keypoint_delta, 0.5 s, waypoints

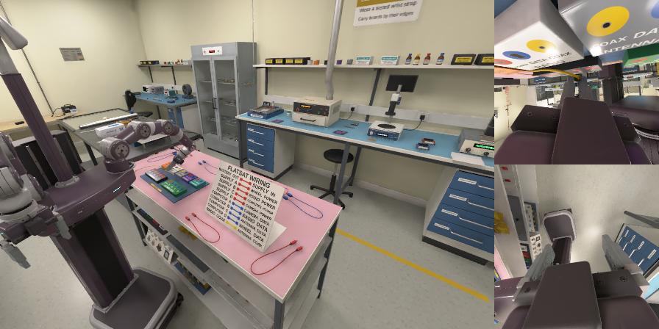R -597 475 411, 0 100 0, -36 0 -93, 94. L -588 703 1286, -72 59 -38, 30 -23 -93, 11. Base. Camera 773, -2 47 88, 100 3 0

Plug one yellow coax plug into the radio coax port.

R500500500500500500500500500 L517471510492511530527524497 B500500500
